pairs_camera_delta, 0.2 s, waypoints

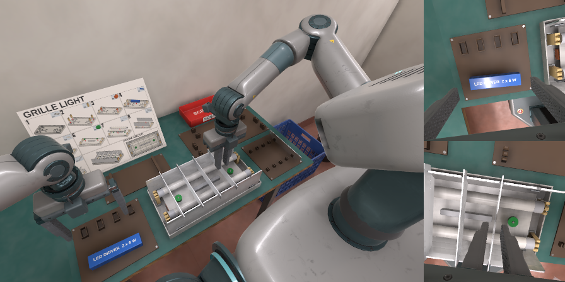R 35 77 762, -3 68 73, 84 -37 38, 22. L -297 209 566, -3 68 73, 86 -35 36, 128. Base. Camera 734, 3 -68 -73

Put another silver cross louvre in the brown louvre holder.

R: position x=+1 y=+4 z=+5 | L: position x=+0 y=+0 z=+0 rotation rx=+0.0 ry=+0.0 rz=+0.1 | base forward=+0 left=+0 turn_left=+0.0
